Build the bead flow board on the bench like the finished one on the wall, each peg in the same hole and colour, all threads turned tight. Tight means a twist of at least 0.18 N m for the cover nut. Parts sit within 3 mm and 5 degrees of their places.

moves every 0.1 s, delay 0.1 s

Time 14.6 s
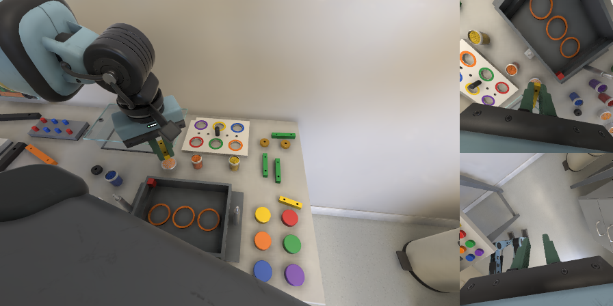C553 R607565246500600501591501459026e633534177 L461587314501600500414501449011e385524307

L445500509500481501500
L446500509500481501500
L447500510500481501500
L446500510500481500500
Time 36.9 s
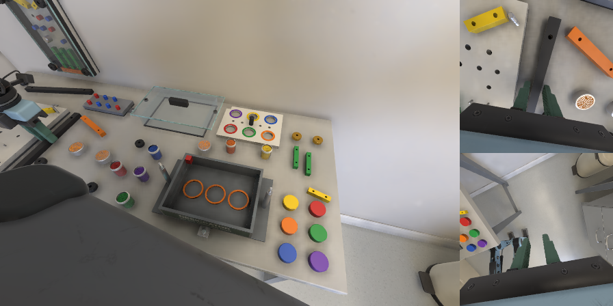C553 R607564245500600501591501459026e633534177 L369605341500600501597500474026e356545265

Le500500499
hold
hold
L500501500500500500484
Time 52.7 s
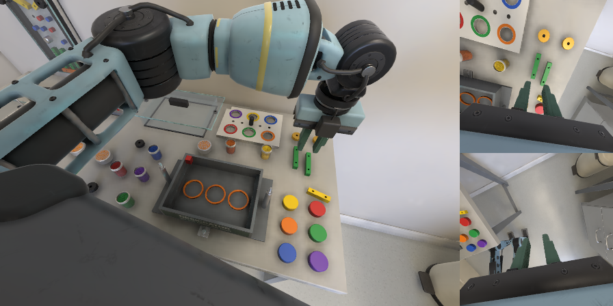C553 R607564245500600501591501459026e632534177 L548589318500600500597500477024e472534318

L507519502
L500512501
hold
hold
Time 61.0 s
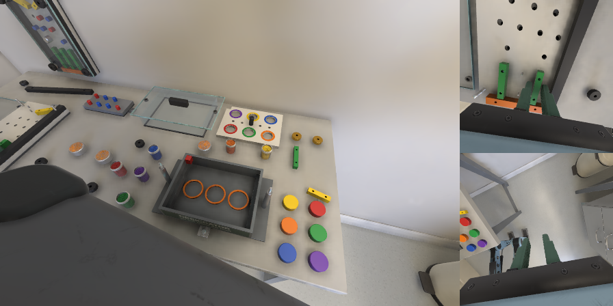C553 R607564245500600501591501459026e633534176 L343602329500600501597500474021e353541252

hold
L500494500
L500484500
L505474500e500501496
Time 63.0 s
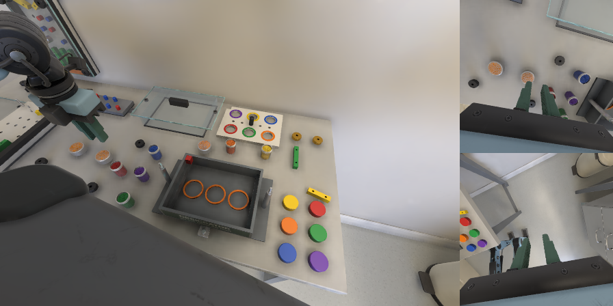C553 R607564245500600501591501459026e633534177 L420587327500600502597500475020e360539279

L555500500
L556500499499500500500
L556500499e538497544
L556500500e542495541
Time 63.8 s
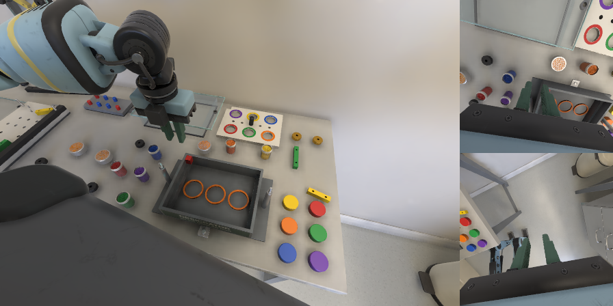C553 R607564245500600501591501459026e633534177 L471587326500600501597500475020e392538314

L555500499
L555500500e555497518
L555500500e556496514
L556500500e556498510
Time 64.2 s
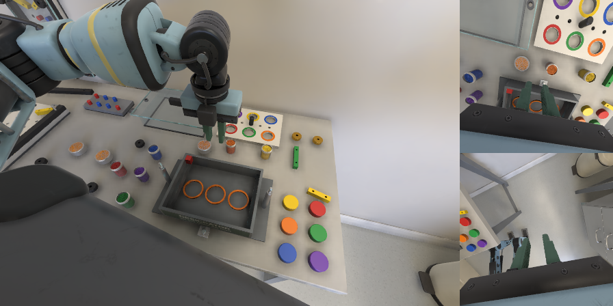C553 R607564245500600501591500459026e633534177 L495587326501600500597500476020e415537324

L556500499e555499506
L555500499e555499502
L555500499e554499498
L555500500e555499494
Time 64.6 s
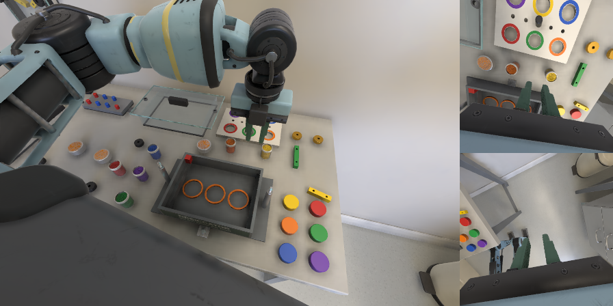C553 R607563245500600501591501459026e633534177 L519586325500600500597500476020e439536326

L555501500e554499490
L550506500
L540513500
L526519500
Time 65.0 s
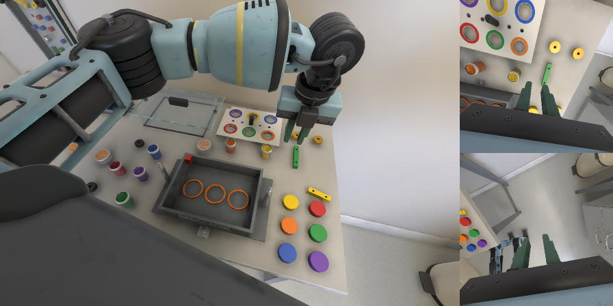C553 R607564245500600501591501459026e632534177 L541588324501600500597499476020e462536322

L511520501
L503515501
L499507501500499500500
hold
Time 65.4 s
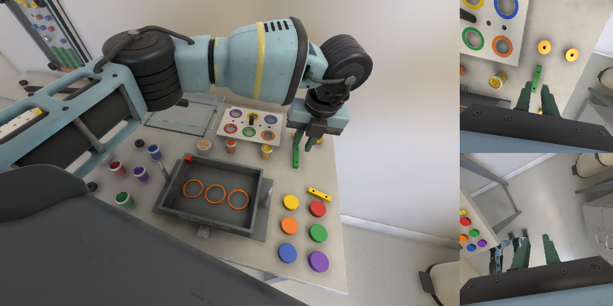C553 R607564245500600501591501459026e633534177 L546595324501600500597499476020e469540319

L500500500
hold
L500507500
L499519500500501500500
L499525500
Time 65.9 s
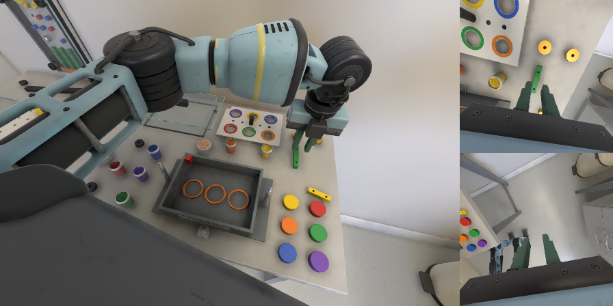C553 R607564245500600501591501459026e633534177 L546596324501600500597499477020e469541319

L500522500
L500515500
L500507500
hold
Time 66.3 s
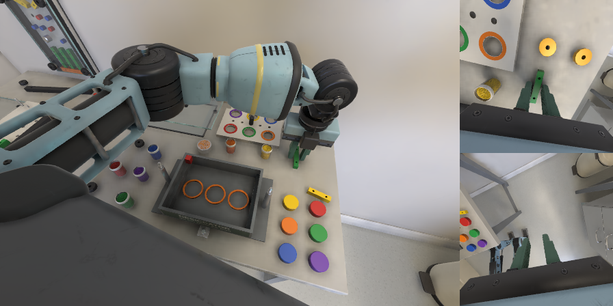C553 R607564245500600501591501459026e633534176 L546605324500600500597500476020e469546319

hold
L500500500500500500487
hold
hold
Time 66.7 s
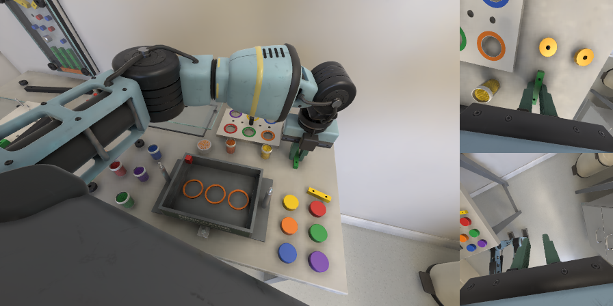C553 R607564245500600501591501459026e633534177 L546606324501600500597499476011e469546319

hold
L500498500
L500489500
L500478500
L497466500
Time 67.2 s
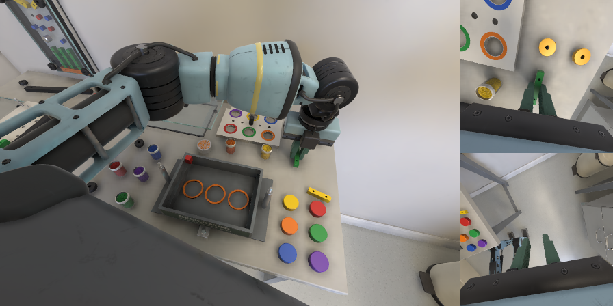C553 R607564245500600501591501459026e633534176 L546602324501600500597499476011e469545319

L491459500
L474465501
L457477501
L446489502
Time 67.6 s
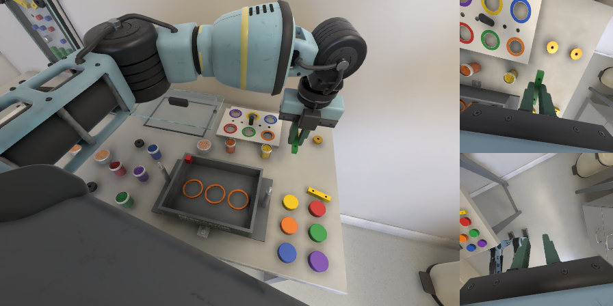C553 R607564245500600501591501459026e632534177 L538588325501600501597499476011e463537322

L444497501
L444500501
L443500501e444497501
Re500499500 L443501500
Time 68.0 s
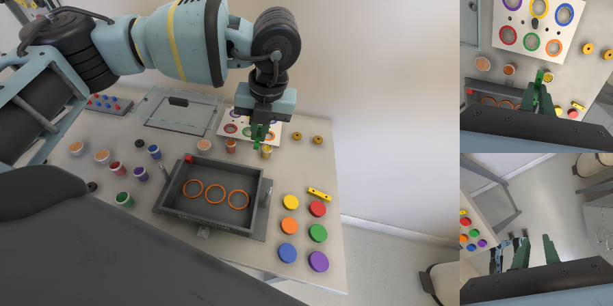C553 R607564245500600501591501459026e632534177 L515586326501600501597499476011e441537326

L443501500
L443502501
L444499502
L444501501e445498481
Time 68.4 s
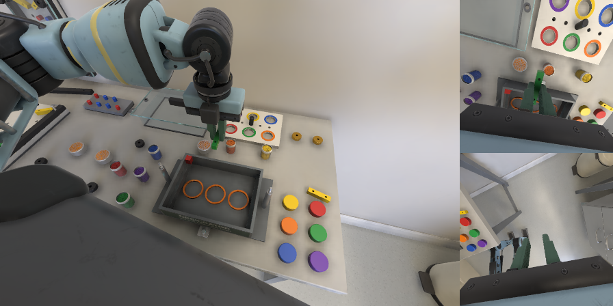C553 R607564245500600501591501459026e633534176 L490586326501600501597499476011e416537324

L444500501
L444499501
L444500501
L444500501500501500500
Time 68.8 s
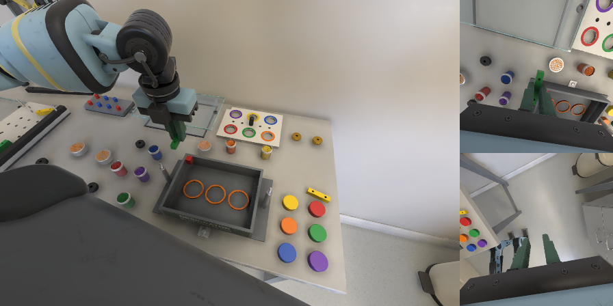C553 R607565246500600501591501459026e633534176 L466587327501600501597499476011e393538315

L444500501
L444500501
L444500501500500501500
L444500502
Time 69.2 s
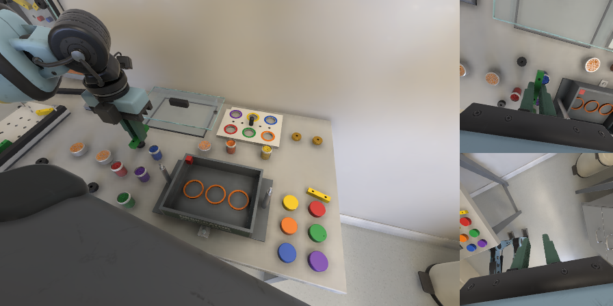C553 R607565246500600501591501459026e633534176 L442587327501600501597499475011e374539299

L444500502
L444500501
L444500501e479502459
L445500502e483505462
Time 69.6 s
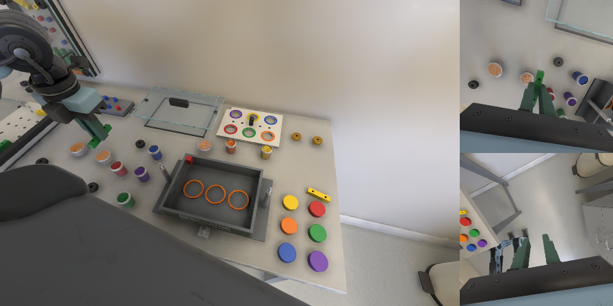C553 R607565246500600501591501459026e633534176 L421587328501600501597500475011e361539280

L445500502
L444500501
L443500501
L444500501e494502474
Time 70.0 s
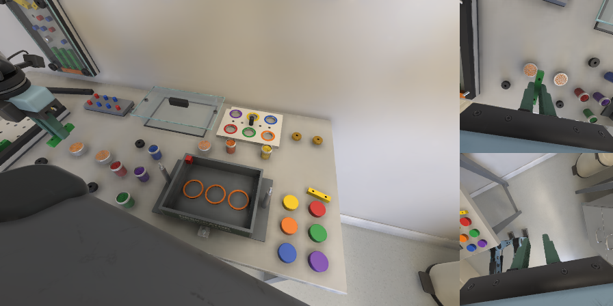C553 R607564245500600501591501459026e633534176 L397587329501600501597500475011e355540264

L444500501e496504479
L444500502
L444500502500501501500
L444500501
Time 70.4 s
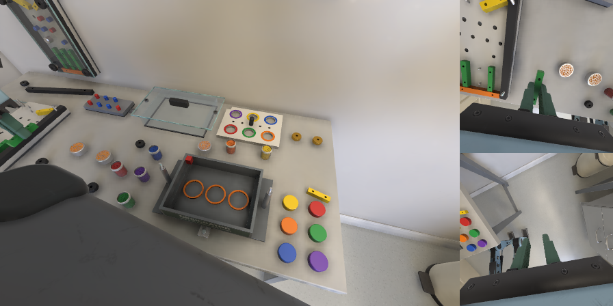C553 R607565246500600501591501459026e633534177 L370587330501600501597500475011e353541255

L444500501e500501496
Re500501501 L445501501e500502500
L447504501e500502505
L457513502
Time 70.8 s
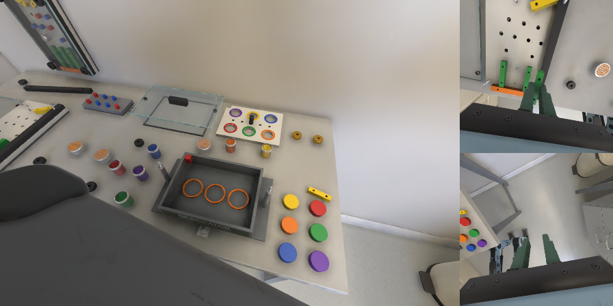C553 R607564245500600501591501459026e633535177 L346587330500600501597500474011e353540254

L470523501
L485524501
L496519501
L500511501
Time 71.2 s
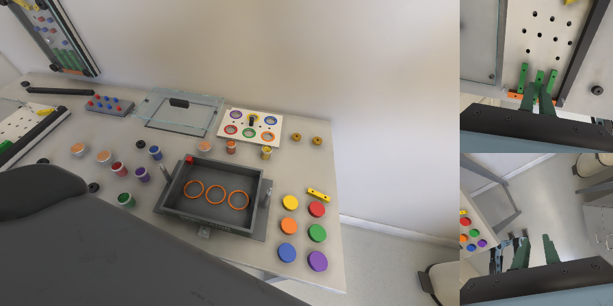C553 R607565246500600501591501459026e633534176 L335595331500600501597500474011e353541256

hold
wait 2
L500501500
L500503500501500500500
L501504500
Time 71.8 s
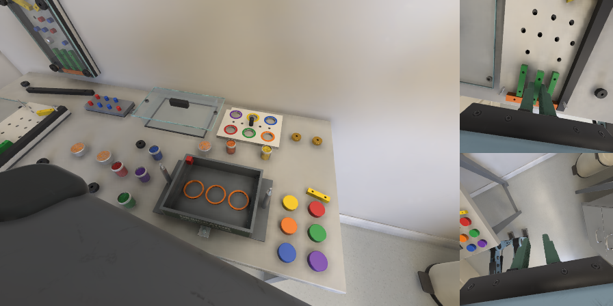C553 R607565246500600501591501459026e633534176 L335598331500600501597500474011e353541256

L501504499
L500504500
L500504500
L500504500
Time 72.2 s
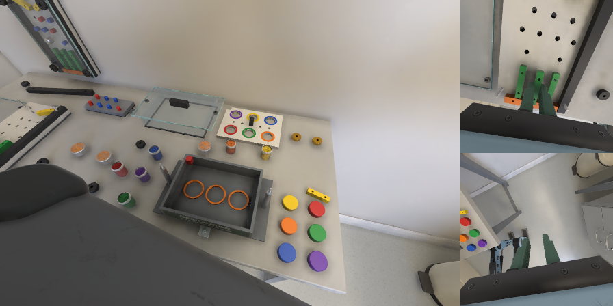C553 R607565246500600501591501459026e633534177 L335600331500600502597501474011e353541255

L500504500
L500505500
L500505500
L500503500
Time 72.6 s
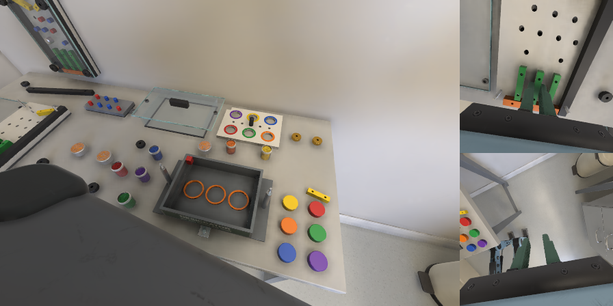C553 R607565246500600501591501459026e633534177 L335602331500600502597501474011e353541256

hold
hold
L500501500500500500510
L500501500500500500509
hold
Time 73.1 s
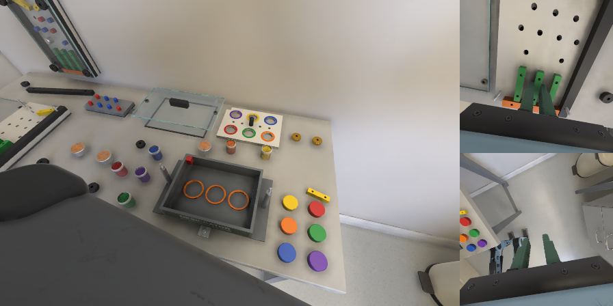C553 R607565246500600501591501459026e633534177 L335603331500600502597501474013e353541256

hold
L500494500e500504499
L500484500
L500471500
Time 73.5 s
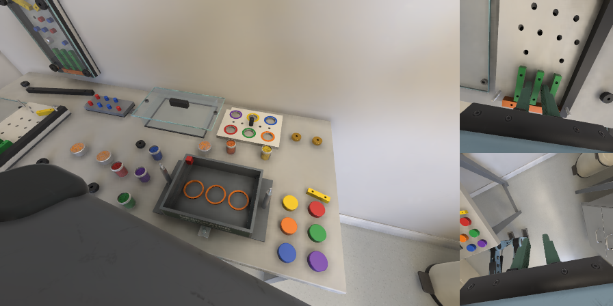C553 R607565246500600501591501459026e633534176 L335602331500600502597501474020e353541256

L500460500500501500500
L508456499500503500500
L522459497500507500500e500499496
L537470495500509500500e499501495
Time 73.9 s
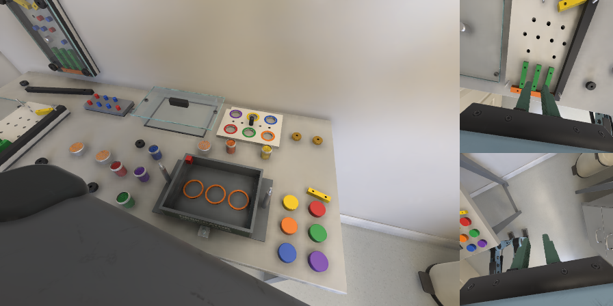C553 R607564245500600501591501459026e633534177 L335588330500600502596501473020e353539255

L548484493500510500500e499502491
L554494493500511500500
L556500491499512499500e500493495
L557501492499512499500e500494499
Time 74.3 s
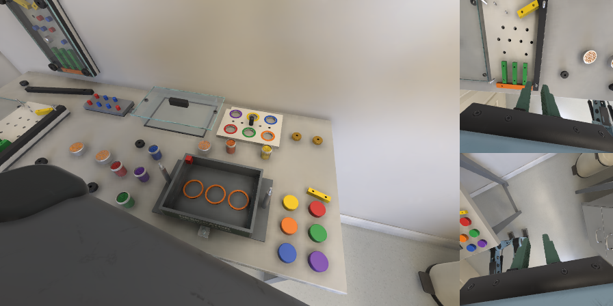C553 R607564245500600501591501459026e633534177 L355577327499600503591502459020e353539251

L557502491499512499500
L557501492500513499500
L557501492500513499500
L557501492500513499500e503502519
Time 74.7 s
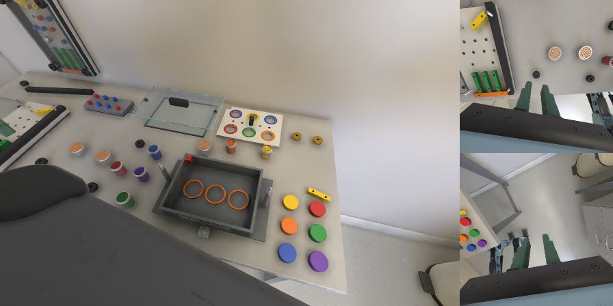C553 R607564245500600501591501459026e633534177 L378577324500600502582502443020e353537252

L557501491499513499500
L556501492499514500500
L556500492500514500500
L556500491500514499500
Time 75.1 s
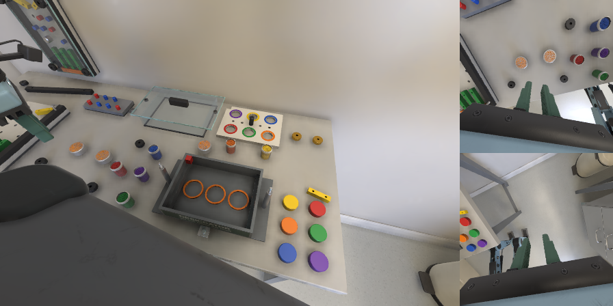C553 R607564245500600501591501459026e633534177 L402577320500600502569502428020e354537261

L556500491500515499500
L556500492499515499500
L556500492499514500500
L556501492500514500500
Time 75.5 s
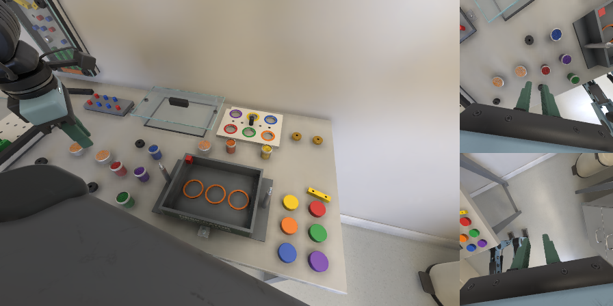C553 R607564245500600501591501459026e633534177 L426577316500600502552501414020e360538279

Re499500500 L555500492500515500500e534498550
L555500492500515500500e539494549
L555500492500515499500
L555500491499514499500
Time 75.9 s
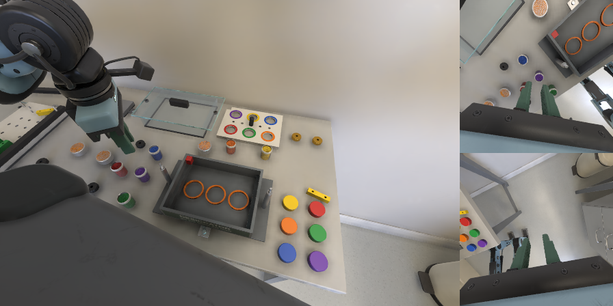C553 R607565246500600501591501459026e633535177 L447578313500600502535501406020e376538301

L555500491499514500500
L556500492500514500500
L556500492500514499500e558495528
L555500492500514499500
